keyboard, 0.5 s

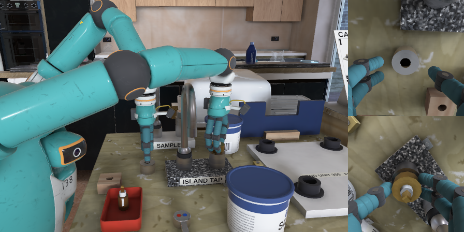R 126 311 727, 0 100 0, -50 0 -86, 34, tips 0 -26 145, 12 25 146, -12 25 147. L -81 340 745, 1 100 -1, 9 -1 -100, 61, tips 0 40 146, 12 -39 147, -12 -39 147. Base. Camera 1395, 0 30 96, 100 0 0

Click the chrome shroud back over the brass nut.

R> d1 f1 s1 e38 x19 thumb 0 28 -14 index 0 -22 -9 middle 0 -22 -10
